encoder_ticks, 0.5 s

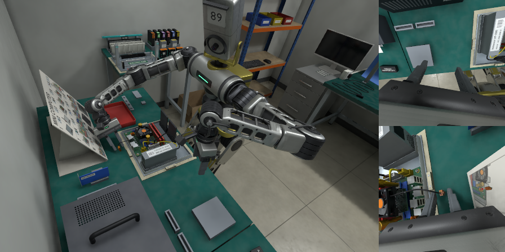R joints 68 17 -72 54 -79 83 -56, 515 -36 28, -26 50 -83, 96 4 -27, 27. L joints 139 77 -123 121 107 -97 22, 339 331 219, 0 0 -100, -34 -94 0, 69. Torso joints 372. Base. Camera 677 675 777, -47 -60 -64, -84 52 13
2824,2237,1232,2666,1144,2994,1409,27,3632,2919,646,3420,3261,941,2299,69,372,0,0,2048

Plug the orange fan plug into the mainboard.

2824,2238,1232,2667,1144,2993,1410,0,3632,2919,646,3420,3261,941,2299,69,372,0,0,2048
